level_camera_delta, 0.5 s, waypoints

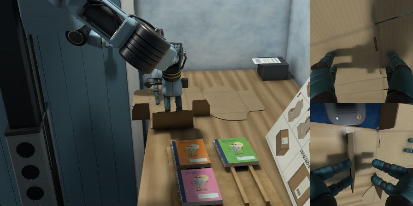R 31 543 1164, -1 97 23, -3 -23 97, 34, tips 19 -24 108, 19 27 111, -19 27 111, -19 -24 108. L 14 592 1418, 16 99 -5, 26 0 97, 112, tips 18 66 131, 19 -66 132, -19 -66 131, -19 66 131. Base. Camera 610, -2 40 91, 100 5 0

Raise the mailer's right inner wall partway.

R502537444521500501502t500498502i500500500m500500500r500498502 L499509499502501499499t499499501i500499500m500500500r500500500 B500500500
